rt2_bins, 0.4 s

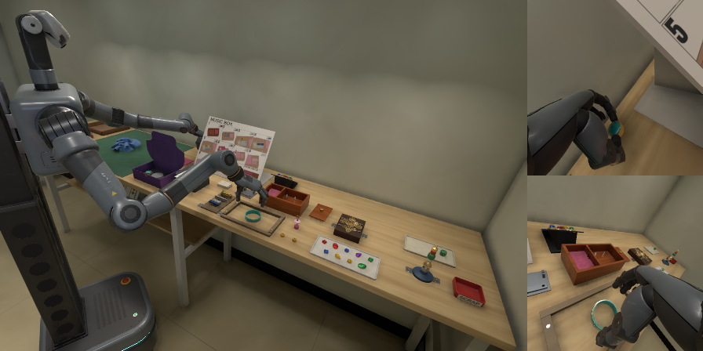R 622 -356 92, 9 15 -98, 85 -52 0, 80, tips 17 -1 123, 28 95 125, 6 95 124, -17 95 121. L 721 329 39, 2 -4 -100, -100 -5 -2, 12, tips 17 -26 108, 26 -64 109, 6 -45 64, -13 -42 57. Base. Camera 111 -1121 670, 53 72 -45, 82 -56 7

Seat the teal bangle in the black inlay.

0 135 120 96 129 128 124 43 128 128 128 128 128 128 128 128 128 128 128 128 128 128 128 128 128 128 255 128 128 128 128 128 128 128 128 128 128 128 128 128 128 128
